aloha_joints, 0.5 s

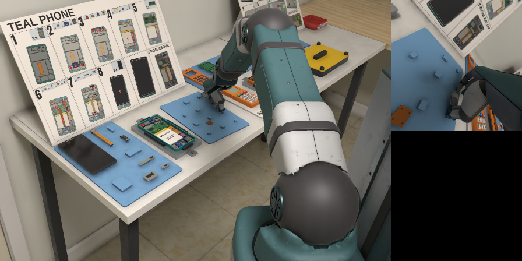R joints 91 65 67 8 -24, 49 -731 803, -25 -8 -96, 32 -95 0, 12, tips 18 28 106, 18 65 108, 6 44 74. Torso joints 628. Base. Camera 296 378 1507, -13 -80 -58, -99 12 7
[1.585, 1.141, 1.170, 0.140, -0.425, 0.12, 0.018, 0.028, 0.106, 0.018, 0.065, 0.108, 0.006, 0.044, 0.074, 0.628, 0.000, 0.000, 0.000]

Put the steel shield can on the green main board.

[1.585, 1.152, 1.163, 0.138, -0.425, 0.07, 0.017, 0.033, 0.106, 0.018, 0.060, 0.108, 0.006, 0.044, 0.075, 0.628, 0.000, 0.000, 0.000]
